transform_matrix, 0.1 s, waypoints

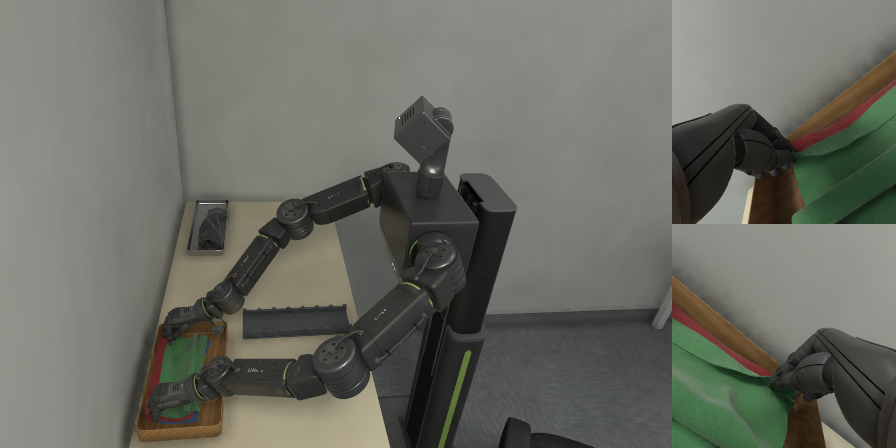R 706 19 53, 37 2 -93, 93 0 37, 0, tips 10 40 104, 18 39 105, 2 42 107, -11 39 103, -23 40 92. L 705 239 47, 39 -6 -92, -92 0 -39, 0, tips 13 -39 105, 18 -44 106, 5 -38 105, -11 -38 103, -23 -40 92. Base. Camera 479 1065 1069, -16 -84 -52, -99 14 7
right matrix: -0.005 0.929 0.371 0.706 1.000 -0.002 0.019 0.019 0.018 0.371 -0.929 0.053; gripper: 0.000; thumb: 0.010 0.040 0.104; index: 0.018 0.039 0.105; middle: 0.002 0.042 0.107; ring: -0.011 0.039 0.103; little: -0.023 0.040 0.092
left matrix: -0.023 -0.922 0.386 0.705 -0.998 0.002 -0.056 0.239 0.051 -0.387 -0.921 0.047; gripper: 0.000; thumb: 0.013 -0.039 0.105; index: 0.018 -0.044 0.106; middle: 0.005 -0.038 0.105; ring: -0.011 -0.038 0.103; little: -0.023 -0.040 0.092
base: 0.000 0.000 0.000

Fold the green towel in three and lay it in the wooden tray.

right matrix: -0.005 0.943 0.333 0.706 1.000 -0.001 0.017 0.019 0.016 0.333 -0.943 0.064; thumb: 0.017 0.068 0.091; index: 0.016 0.024 0.097; middle: 0.004 0.031 0.101; ring: -0.011 0.038 0.103; little: -0.023 0.041 0.092
left matrix: -0.022 -0.933 0.360 0.705 -0.998 0.001 -0.057 0.239 0.053 -0.360 -0.931 0.059; thumb: 0.016 -0.066 0.091; index: 0.016 -0.026 0.099; middle: 0.004 -0.031 0.101; little: -0.024 -0.040 0.092
